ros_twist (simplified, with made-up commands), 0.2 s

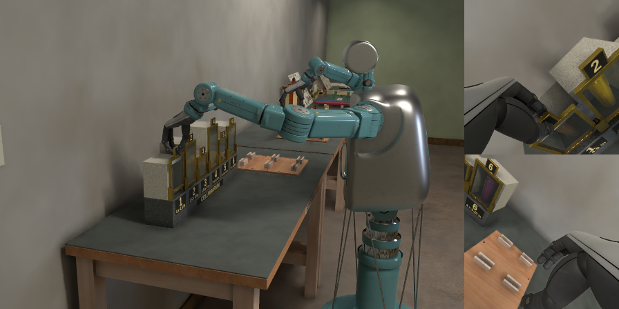R 444 -336 264, 0 0 -100, 100 -1 0, 56, tips 14 11 124, 21 82 126, 4 82 126. L 647 492 237, 4 1 -100, -100 1 -4, 2, tips 15 -38 124, 21 -55 125, 4 -55 125. Base. Camera -2 1882 612, 30 -92 -25, -95 -32 1

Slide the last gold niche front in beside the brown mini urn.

right_twist: {linear: {x: 0.000, y: 0.000, z: 0.000}, angular: {x: 0.00, y: 0.00, z: 0.00}}
right_gripper: {position: 0.056}
right_thumb: {thumb_x: 0.000, thumb_y: 0.000, thumb_z: 0.000}
right_index: {index_x: 0.000, index_y: 0.000, index_z: 0.000}
right_middle: {middle_x: 0.000, middle_y: 0.000, middle_z: 0.000}
left_twist: {linear: {x: 0.006, y: -0.002, z: -0.055}, angular: {x: 0.00, y: 0.14, z: 0.00}}
left_gripper: {position: 0.000}
left_thumb: {thumb_x: 0.000, thumb_y: 0.000, thumb_z: 0.000}
left_index: {index_x: 0.000, index_y: 0.000, index_z: 0.000}
left_middle: {middle_x: 0.000, middle_y: 0.000, middle_z: 0.000}
cmd_vel: {linear: {x: 0.000, y: 0.000}, angular: {z: 0.00}}
